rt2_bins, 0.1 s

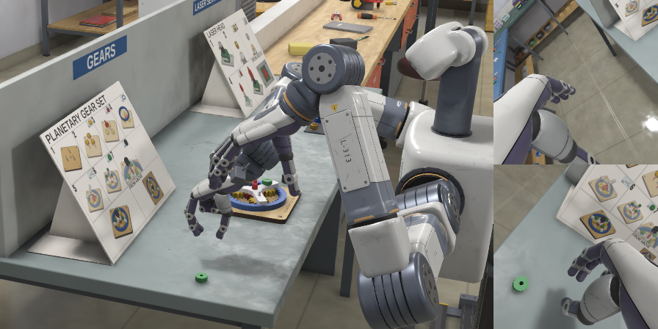R 493 148 85, 0 0 -100, 100 -6 0, 31, tips 15 24 124, 23 69 125, 6 69 125, -10 40 66, -21 39 59. L 322 457 339, 0 0 -100, -100 0 0, 96, tips 15 12 123, 21 -106 124, 4 -106 125, -13 -107 122, -28 -104 102. Camera 42 1581 828, 24 -90 -37, -96 -27 5

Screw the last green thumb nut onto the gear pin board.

0 126 140 125 128 127 149 174 128 128 128 128 128 128 128 128 128 128 128 128 128 128 128 128 128 128 128 128 128 0 128 128 128 128 128 128 128 128 128 128 128 128 128 128 128
